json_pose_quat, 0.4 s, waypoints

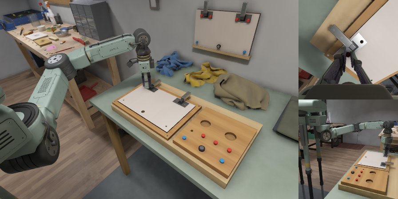R 790 -28 75, 0 1 -100, -87 -48 0, 12. Base. Camera 147 -447 571, 66 43 -62, 47 -87 -10
{"arm": {"position": [0.790, -0.028, 0.075], "rotation": [0.004, -0.862, 0.508, 0.004], "gripper": 0.012}, "base": [0.000, 0.000, 0.000]}

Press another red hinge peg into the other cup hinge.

{"arm": {"position": [0.789, -0.028, 0.077], "gripper": 0.027}}
